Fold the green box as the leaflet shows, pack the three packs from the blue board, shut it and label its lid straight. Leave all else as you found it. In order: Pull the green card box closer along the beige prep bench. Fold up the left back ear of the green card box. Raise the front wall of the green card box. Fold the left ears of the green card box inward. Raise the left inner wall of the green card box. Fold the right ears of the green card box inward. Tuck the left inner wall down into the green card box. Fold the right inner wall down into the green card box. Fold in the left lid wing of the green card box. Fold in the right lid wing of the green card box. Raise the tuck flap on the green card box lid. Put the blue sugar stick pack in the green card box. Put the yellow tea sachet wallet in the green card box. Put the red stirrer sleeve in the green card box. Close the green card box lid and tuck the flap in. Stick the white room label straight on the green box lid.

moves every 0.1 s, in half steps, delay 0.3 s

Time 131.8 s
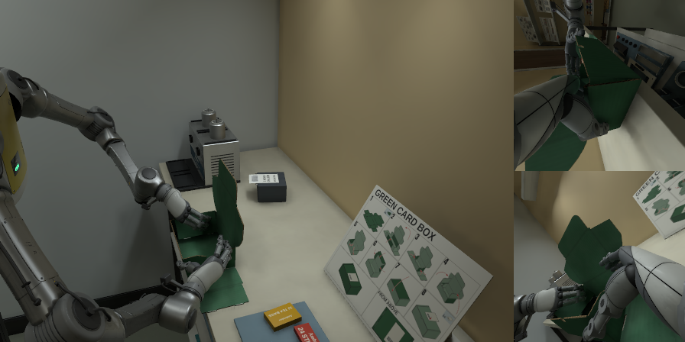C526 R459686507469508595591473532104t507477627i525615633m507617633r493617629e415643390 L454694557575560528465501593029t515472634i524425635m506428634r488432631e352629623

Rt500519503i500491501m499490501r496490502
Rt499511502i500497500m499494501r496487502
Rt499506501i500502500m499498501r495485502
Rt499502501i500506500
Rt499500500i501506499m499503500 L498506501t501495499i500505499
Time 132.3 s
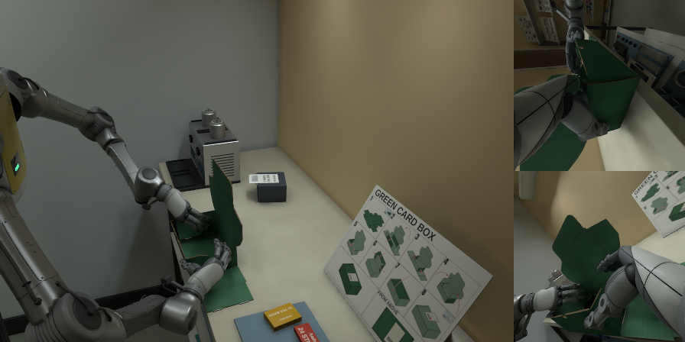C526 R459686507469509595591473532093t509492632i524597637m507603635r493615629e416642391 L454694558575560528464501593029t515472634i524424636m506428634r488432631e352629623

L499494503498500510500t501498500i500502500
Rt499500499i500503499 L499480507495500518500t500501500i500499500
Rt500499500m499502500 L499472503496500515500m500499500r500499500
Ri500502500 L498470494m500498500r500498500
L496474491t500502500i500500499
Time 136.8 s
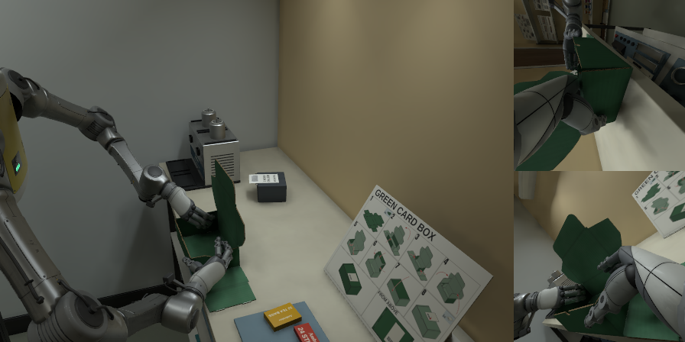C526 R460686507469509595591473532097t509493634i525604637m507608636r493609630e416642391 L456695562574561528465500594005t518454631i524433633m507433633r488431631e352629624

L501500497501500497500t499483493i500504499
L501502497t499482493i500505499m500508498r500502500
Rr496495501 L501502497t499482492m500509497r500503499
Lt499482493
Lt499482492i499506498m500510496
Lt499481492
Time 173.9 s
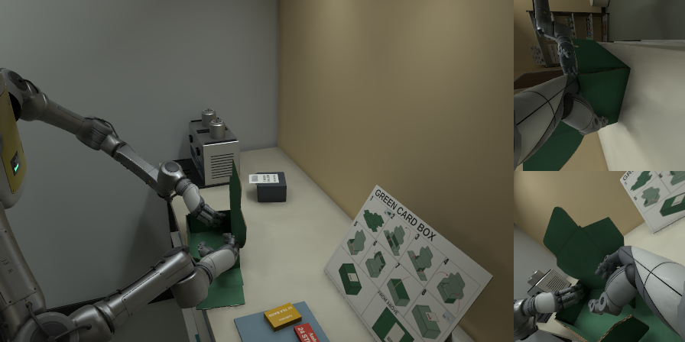C526 R469681512471519594595497530052t513517634i525585635m506585635r489585632e400655394 L467695564581557510487500599013t517461634i524430634m507433635r489435631e352636618

Lt500497499
Rm501501501 Lt500497499
Rr492501500 L504504500t500494498i500503499m500503499
L509506501500502500500t500489496i500506498m500505498
L507510501t500489496
L504512498500502500500t500490497
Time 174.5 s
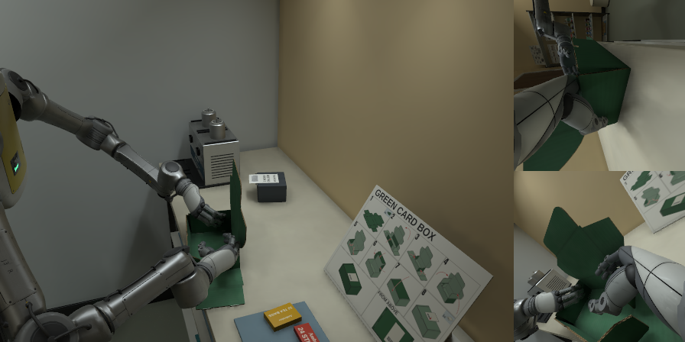C526 R469681512471519594595497530053t513517634i525585635m507585636r489585631e400655394 L467695564581557510487500599013t517461634i524429635m507433635r489435631e352636618

L503516497t500491497i500501500
Rm500501499r493502501 L502520495t500490497
L502524495t500490497
L501528493t501489497
L501530493t501489497
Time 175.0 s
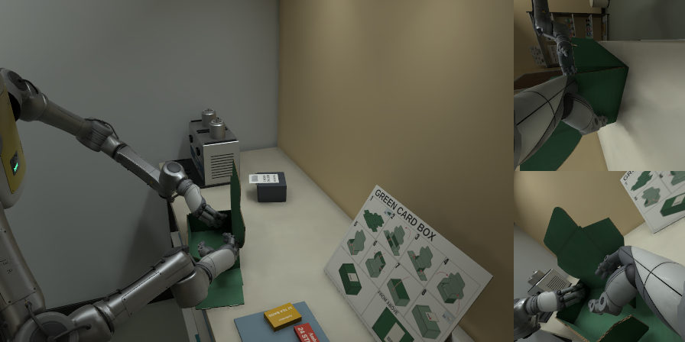C526 R468681512471519594595496530053t513517634i525585635m507585636r488585631e400655395 L468696564581558510488501599007t517459633i525434634m507436634r489435631e353637617

L501532493t501488496
Rm500502500r494500500 L501532493t501488496
Lt501488496
Lt501488496
Rr494499500 Lt501488496i499502500r500501500
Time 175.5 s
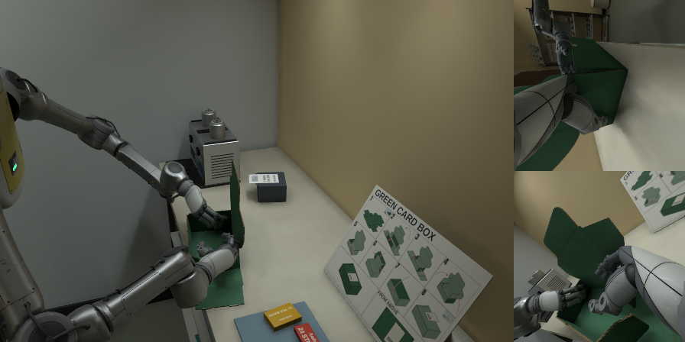C526 R468681512471518594595497531052t513517634i525585635m507585635r488587632e400656395 L467697564578561510487501599008t517459634i525434634m507436634r489435631e355634618

Rm499502501 Lt501488496
Lt501488496r500501500
Lt501487496i500502499m500503500r500501500
Rr495499500 L505522491t502476490i500508497m499506498
L508516494t504465482i499514494m499510496
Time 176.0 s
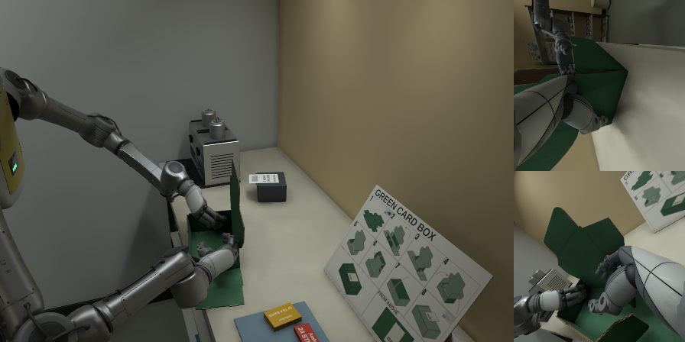C526 R468681511470518594595496531053t513517634i525585635m506586636r488586632e400656395 L467698564577563510486501599007t517459634i524435634m507436634r489436631e356633618

Rm500500499 L508510494t504465482
Rr495499500 L507504497t504465482i498514495m500510496r500506498
L507500497t504466482
Lt504466482i498513495
L507500495t504466481
Lt504466481
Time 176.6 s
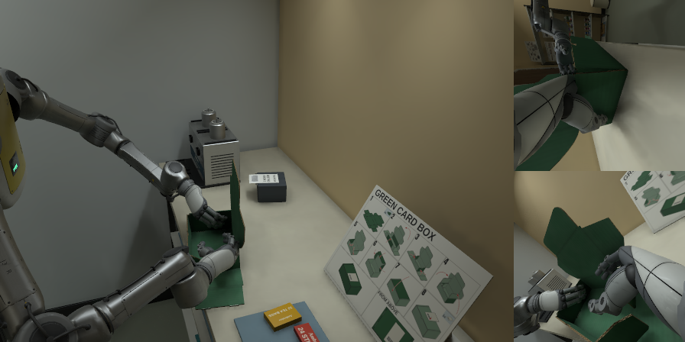C526 R468681512471518594595496530052t513517634i525585635m506584635r489585631e400656395 L468697564578562511486500599003t517456633i524437633m507437634r489437631e356633619

Rm500502500 Lt504466482m499510495
Rm500503501r495501500 Lt504466482
Lt504466482
Lt504466482
Rr494502500 Lt504466482
L504504494t504466482
L504510494t504466482
Rm500501499r494502501 L503514492t504466482
L503518492t504466481
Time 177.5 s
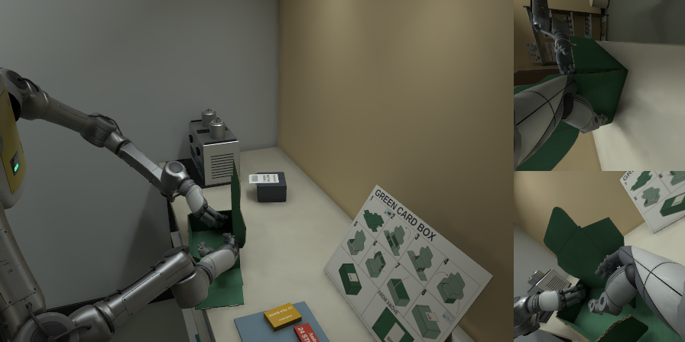C526 R469681512471519594595497530053t513517634i525585635m507586636r489585631e400655395 L468697565578562511486500599003t517456633i524437634m506437634r489437631e356633618

L502522490t504466482
L502528490t504466482
L502528490t504466482
Lt504466482
Lt504466482
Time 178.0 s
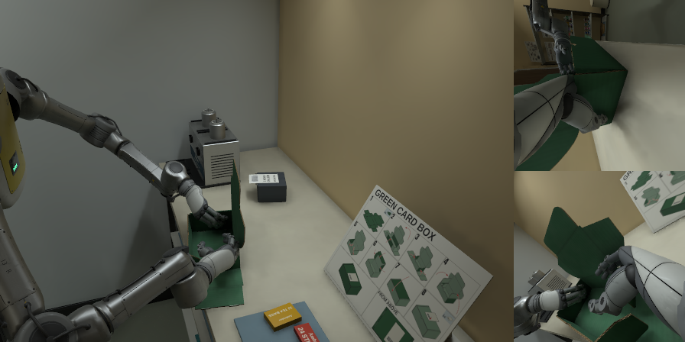C526 R468681511471518594595497530053t513517634i525585635m507585635r489587631e400656395 L468698564578562511486500599003t517457633i524437633m506437634r488437631e356634618

Rm499501500r494499500 Lt504466482
Lt504466482
Lt504466482
Rm500501501r495499500 Lt504467482i499512495m500509496
R503514501 Lt503472486i499509496m500508497
R504512500r495498500 Lt503475488i499507497m500507497r500504499
R504510500 Lt502478490i499505498m499506498
R505508502 Lt502480491i500504498m499505498r500503499
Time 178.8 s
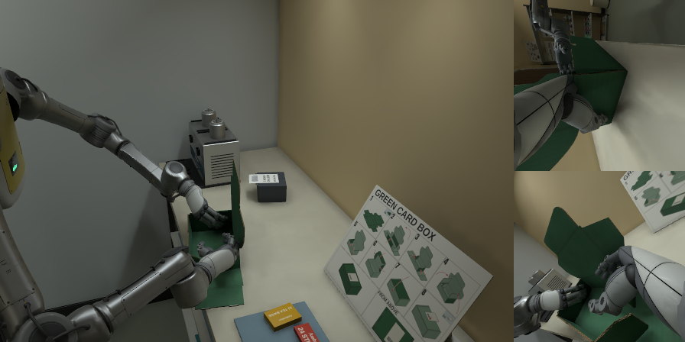C526 R468681511471518594595497530053t513517634i525585635m506586636r489586631e400656395 L468698564578562511486500599004t517457633i524437633m507437634r488437631e356634618

R507508501 L502528490t502481492i500503499
R507508501m501501499 Lt502481493m500504498
R507508501 L502530490t502482493
R507508501r496501501 L502532490t502482493i500503499
Rm500503500 Lt502483494
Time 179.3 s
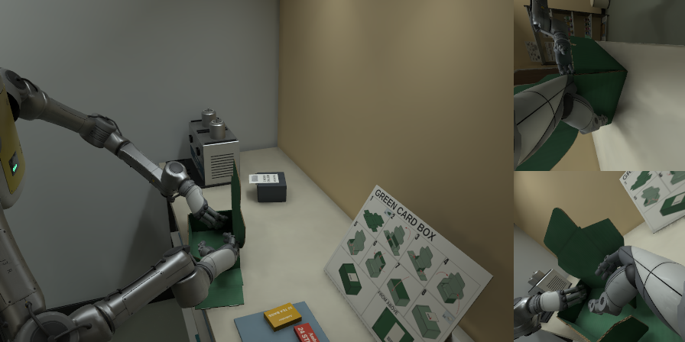C526 R469680511470518594595498531052t513517634i525585635m506584636r488584631e401655395 L468698564578562511486500599005t517458633i524437633m506437634r488437631e356634618

L501534491t502483494i500502500
Rr497501500 Lt502483494
Rm500503500 Lt502483494m500503499
Lt502483494
Lt501483494
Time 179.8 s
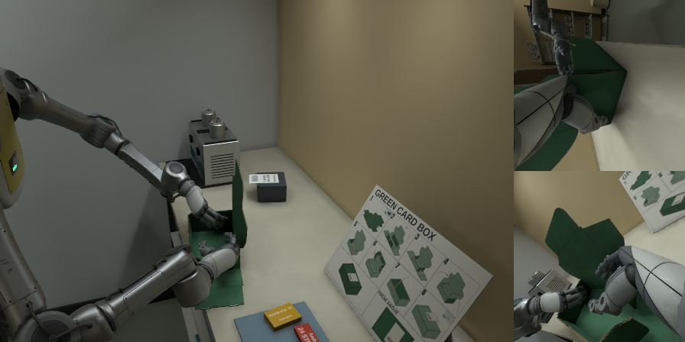C526 R469680511470518594595498531052t513517634i525585635m506584635r488585632e402655395 L468698564577562511486500599005t517458634i524437634m506437634r488437631e357633618

Rr498501500 Lt501483494
L502534490t501484494
Rm500503501 Lt501484494
R502510499496496502500 Lt501484494
R499512494492492497500 Lt501484494
R496514485486486493500m500501500 Lt501484494
R493514479482480488500r498499500 Lt501484494
R492516475478476485500m500500499 Lt501484494
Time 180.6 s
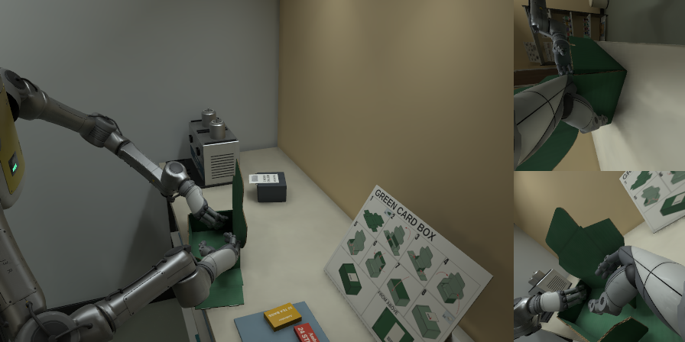C526 R469681511469520593595497532053t513517634i525585635m507587636r488586632e402654394 L468698564578562511486499599005t517458634i524437634m506437634r488437631e357633618

R489516474476474484500m500499499 Lt501484494
R488514472475474482500m500498500r498497499 Lt501484494
R489512474477474482500 Lt501484494
R487512475477476482500t500499500r500498500 Lt501484494
R488510477477476482500 Lt501484494
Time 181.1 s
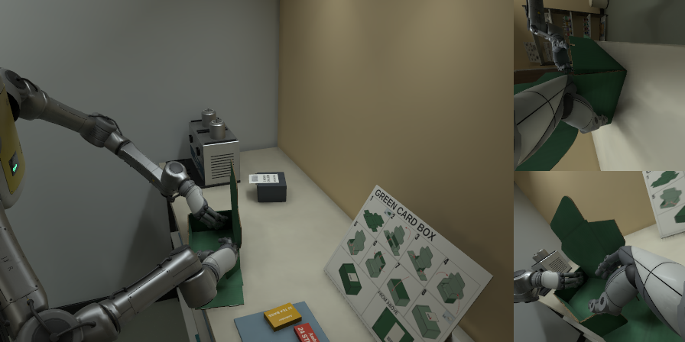C526 R465684504457541580586490551053t513517634i525585635m507586635r488587631e407648389 L468698564578562511486499599005t517458634i524437634m506437634r488437631e357633618

R486508478477474482500t500498500r501500500 Lt501484494
R488508477477474482500r501501500e528464484 Lt501484494
R486510478479474481500r501501500e526466484 Lt501484494
R486510478479476481500 Lt501484494
R486508478479476481500 Lt501484494
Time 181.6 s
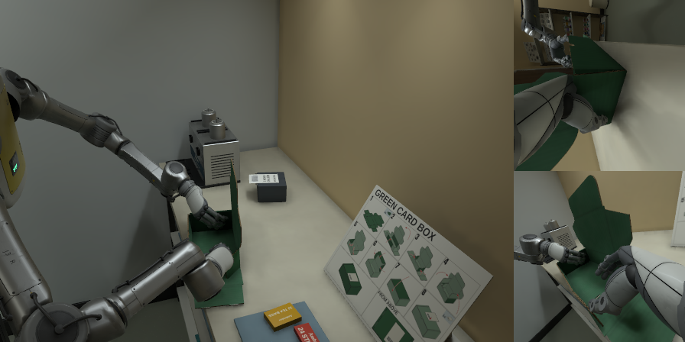C526 R461687496450563559570489571052t513517634i525585635m507585636r487584631e413640385 L468698564577562511487499599005t517458634i524437634m506437634r488437631e357633618

R484508478477474482500t500501500 Lt501484494
R485510480476474480500 Lt501484494
R486510478478476479500 Lt501484494
R487512480479476481500 Lt501484494
R488514481481476480500 Lt501484494
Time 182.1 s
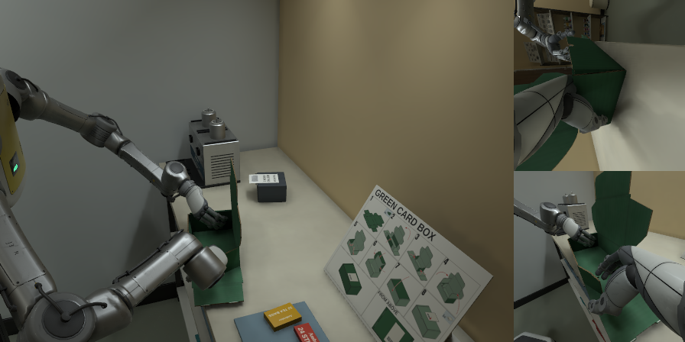C526 R457690489453582533550493586053t513516634i525585635m507585636r488585631e418633382 L468698564577563511487499599005t517458634i524437634m506437634r488438631e357633618

R497524488483476475500 Lt501484494
R508534494487478471500 Lt501484494
R515540500492478471500 Lt501484494
R520544500493480468500 Lt501484494
R522548501493480468500 Lt501484494
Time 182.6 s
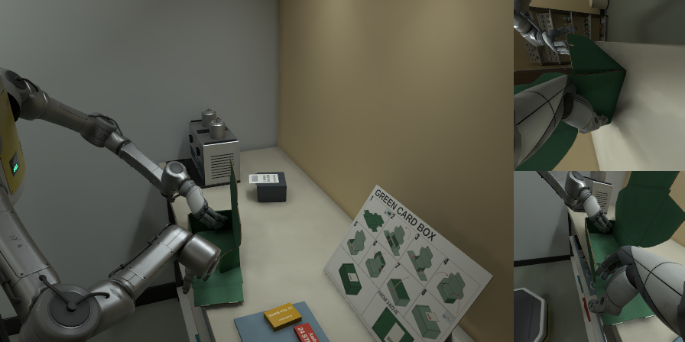C526 R455695482468594509529501596053t513517634i525585635m507585636r488585631e420630382 L468698564577562511487499599005t517458634i524437634m506437634r488438631e357633618

R522548499495480467500 Lt501484494
R522564495493480468500 L502532490t501484494
R527582493493482468500t500500501m499505502 Lt501484494
R512508502501500502500m499505502 L512508502499500503500t501483494
Rm499505502 L510508502t501483494
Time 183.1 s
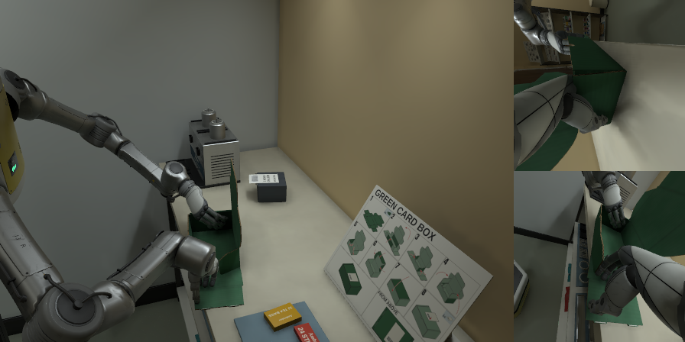C526 R460702483496600501511499599051t513517633i526585635m507582634r488585631e420633384 L468698564578562512486499599005t517458634i524437634m506437634r488437631e357634617

Rt500499501m499504501 Lt501484494i499504498m500506498
Lt502483494r500503499
L492504492501504491500t502483494
Rt500502500m500504501 L494504492t502483493
Lt502482493
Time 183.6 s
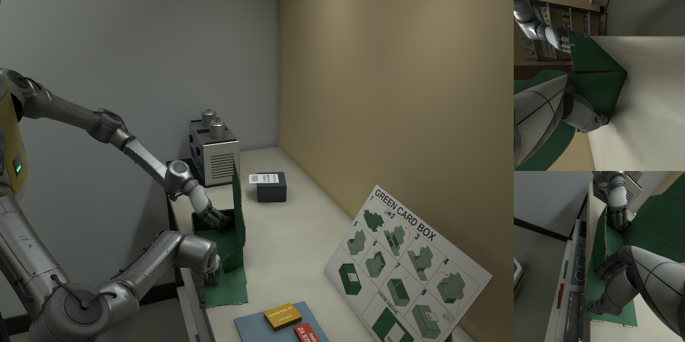C526 R463701484499600501509500600054t513515634i525585635m506584635r488585631e421632384 L470699566575565513484499599005t517458634i524436634m506437635r488437631e360630619

Lt502482493
Lt502482493
Rm501504502 Lt502482493
Lt502482493
R493498494t500502500i500499500 L494506492t502482493
R493482488 Lt502482493
R491470484501510502500 L493508494t502482493
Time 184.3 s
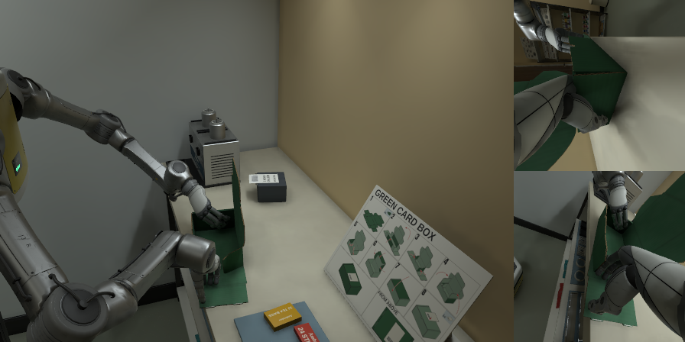C526 R463701483499600501509499600053t513516634i525585635m506585635r488585631e420632384 L470699566575564513484499599005t517458634i524437633m507437635r488437631e359630619

R487470486500522500500t500499500m500498499 L494508496t501483494
R478480490498530501500m500497499 L484508494t501483494
R477488492498532501500m500497499 L472508490t501483494
R476492495500534500500m500498499 L464508487t501483494i500503500
R476492495499536498500 L466508486t501483494
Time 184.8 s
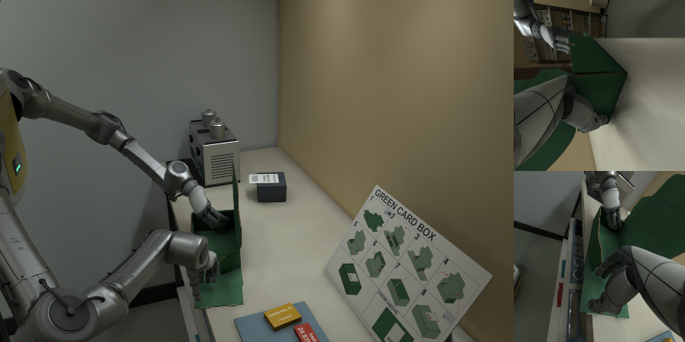C526 R460696480498600501523500597053t513517634i525585636m507587636r488585631e415632378 L469699565575565512485499599005t517458634i524436633m507437635r488436631e359631619

R478492494499536498500 L474508490t501483493i500503499m499506497
R478492494499534498500 Lt501483493
R478492494499534498500 Lt501483494
R478492494499536498500 Lt501484494
R478492494499534498500 Lt501484493
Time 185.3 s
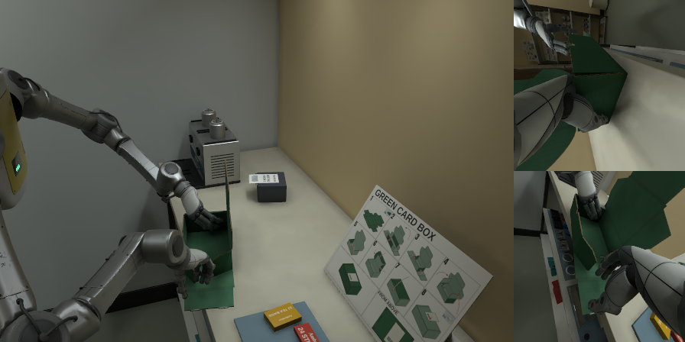C526 R454693478499600501552500585052t513517634i525585636m507585635r488585631e402642377 L463699563575565512486499599005t517457634i524436634m506436635r488436632e355630621

R478492494497532499500 Lt501483493
R481494495497526499500 Lt501484494
R486496497500520500500 Lt501484494
R491498499500510500500 Lt501484494
Lt501483494
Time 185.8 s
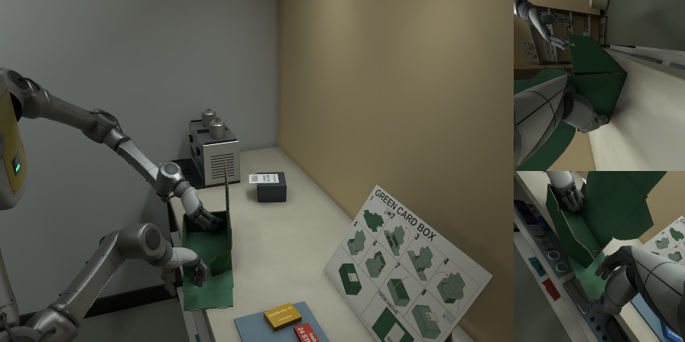C526 R449691476500600501575499566052t513517634i525585636m507585635r488585631e390652381 L463699563575565512486499599005t517457634i524436634m506436635r488436632e355630621

Lt501483494
Lt501483494
Lt501484494
Lt501484494
Lt501484494
R497500499 Lt501484494
Lt501484494
Lt501484494
Lt501484494
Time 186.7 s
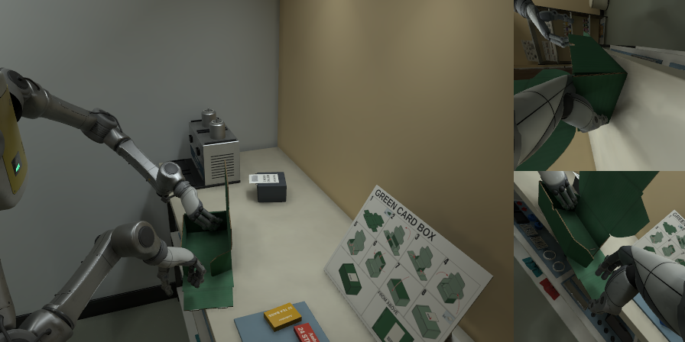C526 R448691476500600501578499563052t513517634i525585636m507585635r488585631e389654382 L463699563575565512486499599005t517457634i524436634m506436635r488436632e355630621

Lt501484494
R493500503500502500500 Lt500490497i500501500m500504499r500502499
R480502515 L498508496501502491500t500498500m500501500r500501500
R468504531500504500500 L500508496t500501500i500499500m500499500r500499500
R464504548500506500500 L503510497501504491500
R479504557498506501500 L505510496500504489500t500500499i500498500m500499500r500498500
R515504561 L506510498502504488500i500499500m500499500r500499500
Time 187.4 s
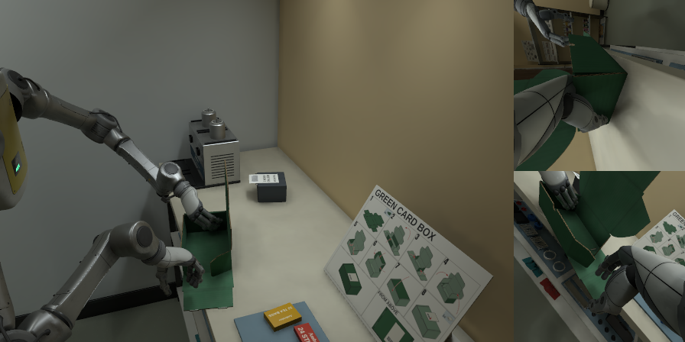C526 R445691478500600501579499562052t513517634i525585636m507585635r488585631e387656385 L463699563576564511486499599006t517459635i524436634m506436635r488436632e355631621

R538502564 L506512498i500501500m500501500
R533500571 L506512498i500502500m500501500
R513498571i500501500 Lt501497500i500503500
R495498559
R491498534 Lt501496499i500503500
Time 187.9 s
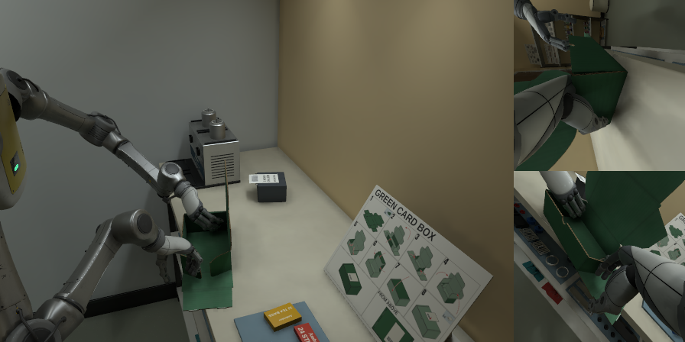C526 R446692493500600500581500559052t513517634i525584635m507585635r488585631e393663402 L464699562577563509488500599010t517461634i524435634m506436635r488434632e355632620

R504498498
R516500467501498497500i501501500
R517500443499494498500e503476440 Li500502499
R512498436497488497500 Lt501496499i499503499
R506494443496478495500
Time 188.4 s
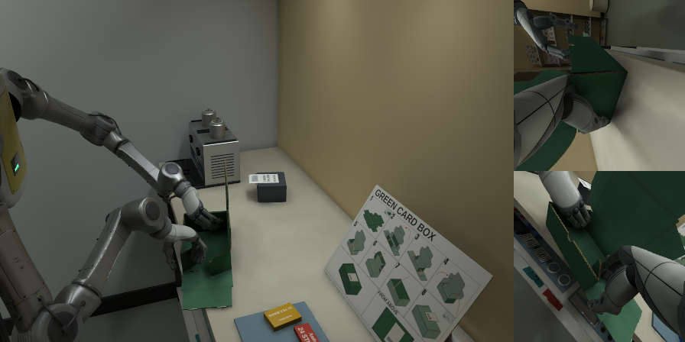C526 R447692502500600500581500559052t513517634i525585635m507585635r488585631e394664407 L464699563577563510488500599007t517461634i524438634m506436635r488434632e355632620

R504494453495472493500
R504494459493470494500i499500500 Lt501495499i500503499
R502496464493474494500
R502496473496480495500 Lt501495498
R501498482497486497500 Lt501494498i500504498
